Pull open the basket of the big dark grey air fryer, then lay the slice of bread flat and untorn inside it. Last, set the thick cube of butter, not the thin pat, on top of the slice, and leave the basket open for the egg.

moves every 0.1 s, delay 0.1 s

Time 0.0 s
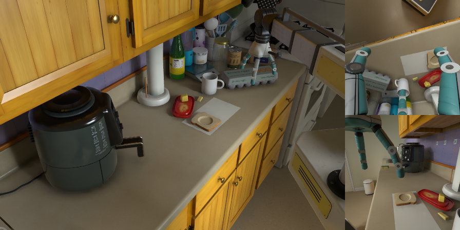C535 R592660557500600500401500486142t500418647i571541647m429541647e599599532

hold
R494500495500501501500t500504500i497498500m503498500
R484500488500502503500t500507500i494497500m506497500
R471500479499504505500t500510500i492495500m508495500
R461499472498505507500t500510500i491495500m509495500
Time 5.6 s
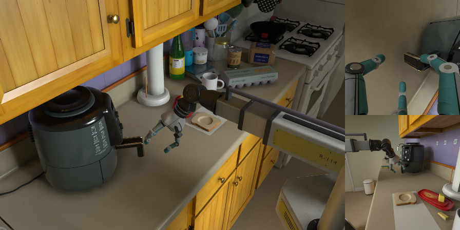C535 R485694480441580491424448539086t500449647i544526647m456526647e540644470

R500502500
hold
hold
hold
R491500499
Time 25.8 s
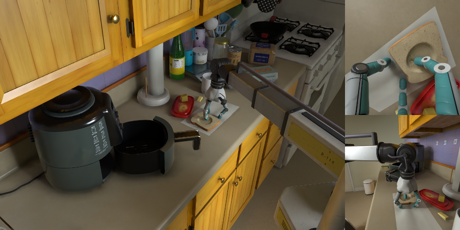C535 R546713551490599491403493523059t500464646i533519647m467521645e563653535

R498503501t500497502
Rt500498502i497499500
Rt500502501i493496499m504495501
Rt500505500i490494497m508492500
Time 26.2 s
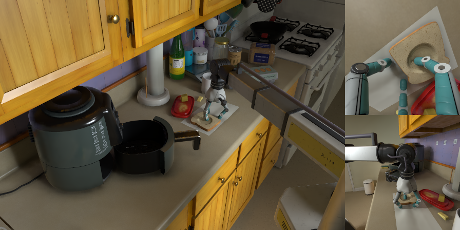C535 R547713551492599492403494523059t500465645i532519647m467522645e563653534

Rt500505500i491495497
Rt500505500i494496498
Rt500505500m506493500
hold
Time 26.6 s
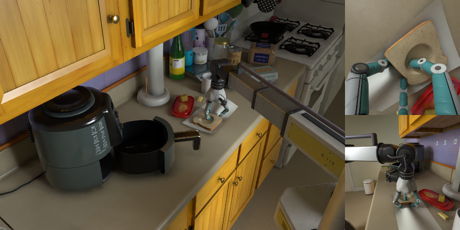C535 R547714551492599491403494523047t500467644i523513644m472520644e563653534

Rt500506501i497499500m504494501
hold
hold
Rt500505500i497499499m503495500
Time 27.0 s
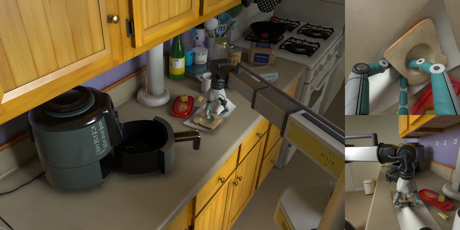C535 R547714551492599491403495523041t500469644i522512644m475517644e563653535

hold
hold
R497500501497500504500t500503501i498499500m502497501
R497499500496500505500
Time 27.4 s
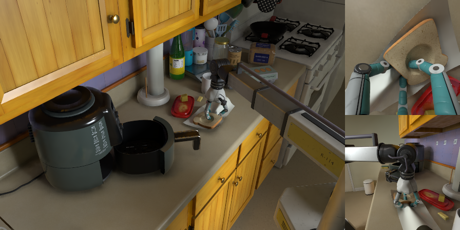C535 R547714551492599490403494523037t500472643i521511644m476515643e563653535

R498498500495500506500
R497498500495500506500
R497497500495500506500t500502501i498499500m502499501
R498497500496500505500
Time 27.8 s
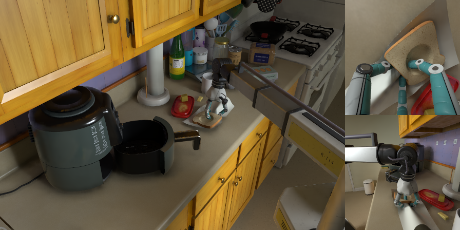C535 R546713551486598485403490524034t500474644i520511644m477513644e566653538

Ri497499500m502498500
Rt500503500m503498500
Rt500503500i497499500
R500500500
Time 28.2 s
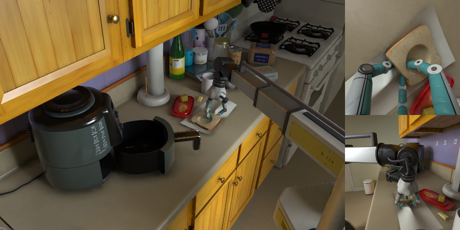C535 R545713551482597481404487524030t500476645i518510644m479512645e567653539

Ri500500501m500500501
hold
R500500499t500499501i502501501m499500501
R499499499499500501500t500495501i506503500m496502500
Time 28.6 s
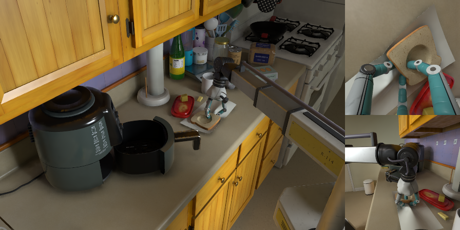C535 R546713551482597481404487524029t500477645i518511646m479512646e567653539

R499499498t500491501i509505501m494504501
R499499499499500501500i509505501m494504501
R499499499499500501500
R499499499499500501500
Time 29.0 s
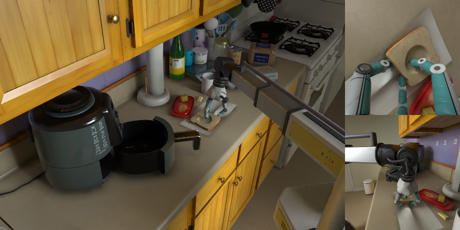C535 R545712550481596480404486524045t500469646i526515646m474515647e568653539

R499499499499500501500
hold
hold
R500499500498500502500t500499500m498501500
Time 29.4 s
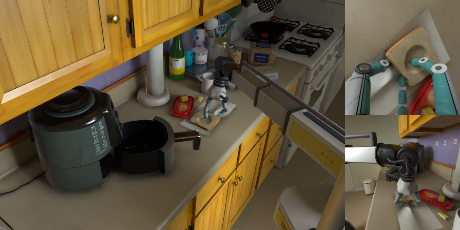C535 R545712550480596479404485525047t500468646i528516647m473516647e568653540

R499497499497500503500t500498500i502501500
R499496499496500504500m498501500
R499496499496500504500
R499497500
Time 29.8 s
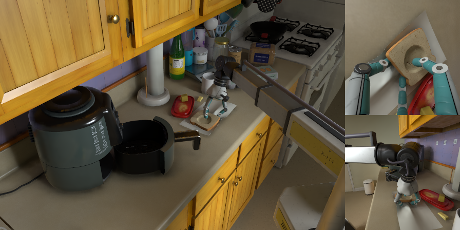C535 R544711549476594475405482525051t500467646i529517647m471517647e569653541

hold
hold
hold
hold
R501500498t500496500i502501500m497502500
